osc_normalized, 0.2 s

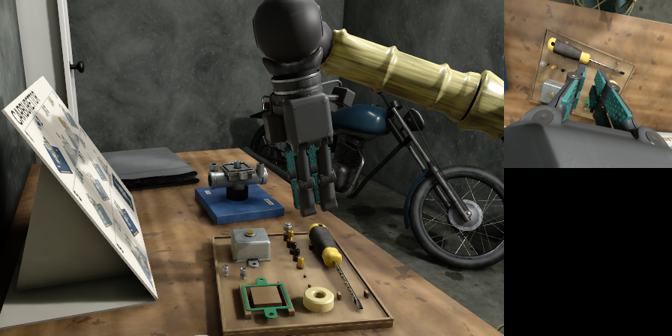R 612 74 948, -20 -4 -98, -13 99 -1, 17. Camera 746 655 1164, -8 -96 -28, -100 8 1

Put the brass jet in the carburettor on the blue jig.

[0.081, -0.015, -0.129, 0.055, -0.140, 0.367, 0.69]
